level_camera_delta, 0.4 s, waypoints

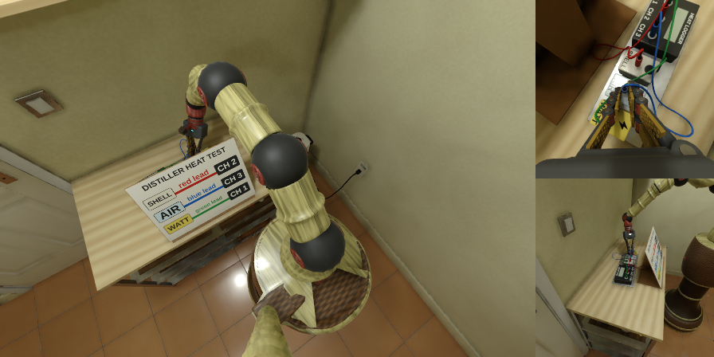R -336 883 543, -21 86 -47, -92 0 40, 12. Base. Camera 957, 0 90 45, 100 0 0

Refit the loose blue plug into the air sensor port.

R502500500501500499515 B500500500
